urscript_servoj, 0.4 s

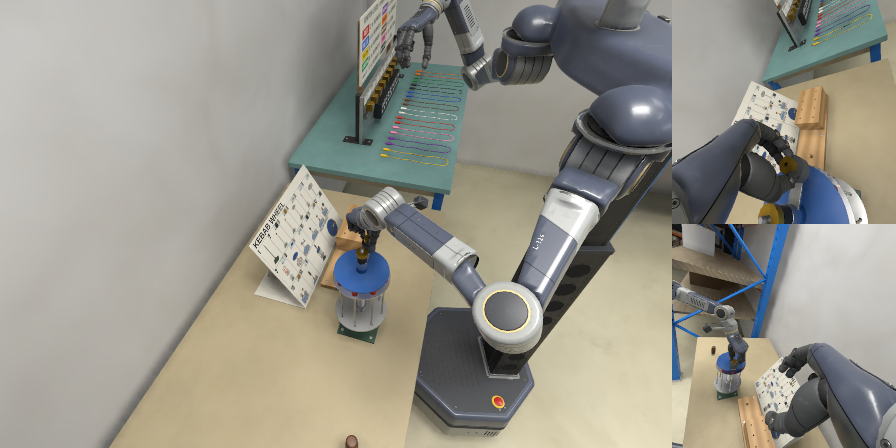R joints 85 67 -34 108 116 -102 -1, 332 -292 1371, 0 42 -91, 79 55 26, 56, tips 15 11 124, 24 82 125, 7 82 126, -10 40 66, -21 39 60. L joints 47 63 -96 96 75 -53 -22, 451 64 1053, -1 1 -100, -36 93 1, 16, tips 16 -32 124, 24 -63 125, 6 -62 125, -10 -41 58, -22 -41 52. Torso joints 781. Base. Camera 474 711 1753, 7 -71 -71, -100 -6 -4
servoj([1.4790, 1.1711, -0.5928, 1.8936, 2.0315, -1.7773, -0.0193]) # right
rq_move(107) # right
set_thumb([0.015, 0.011, 0.124]) # right
set_index([0.024, 0.082, 0.125]) # right
set_middle([0.007, 0.082, 0.126]) # right
set_ring([-0.010, 0.040, 0.066]) # right
set_little([-0.021, 0.039, 0.060]) # right
servoj([0.8193, 1.0974, -1.6751, 1.6787, 1.3139, -0.9287, -0.3879]) # left
rq_move(213) # left
set_thumb([0.016, -0.032, 0.124]) # left
set_index([0.024, -0.063, 0.125]) # left
set_middle([0.006, -0.062, 0.125]) # left
set_ring([-0.010, -0.041, 0.058]) # left
set_little([-0.022, -0.041, 0.052]) # left
set_torso([0.781])
set_base([0.000, 0.000, 0.0000])

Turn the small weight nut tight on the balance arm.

set_middle([0.007, 0.083, 0.126]) # right
servoj([0.5715, 1.1468, -1.5337, 1.2991, 1.7760, -1.3246, -1.3581]) # left
rq_move(252) # left
set_thumb([0.017, -0.052, 0.117]) # left
set_index([0.022, -0.052, 0.121]) # left
set_middle([0.006, -0.051, 0.121]) # left
set_ring([-0.011, -0.043, 0.055]) # left
set_little([-0.022, -0.041, 0.051]) # left
set_base([0.000, 0.000, 0.0001])
